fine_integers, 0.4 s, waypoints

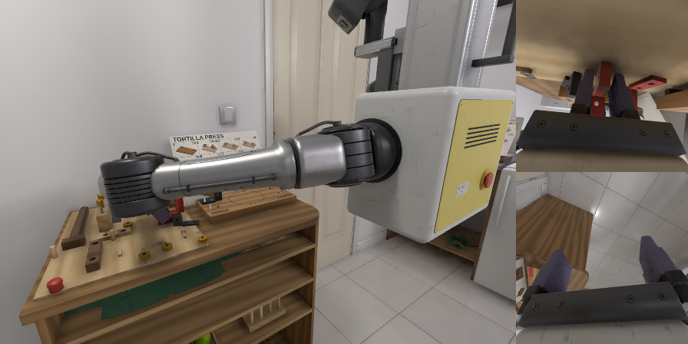R 388 -385 268, 0 0 -100, -82 -57 0, 94. L 515 503 35, -2 -50 -86, 100 -3 0, 24. Base. Camera -252 589 367, 83 -49 -26, -51 -86 -2
38847,-38451,26834,27825,-14552,-66,9400,51525,50272,3499,19600,18956,-5259,2386,0,0,0

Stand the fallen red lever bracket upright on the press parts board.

38850,-38401,26741,27912,-14433,-13,9400,51525,50272,3099,19594,18967,-5249,0,2,-18,-1
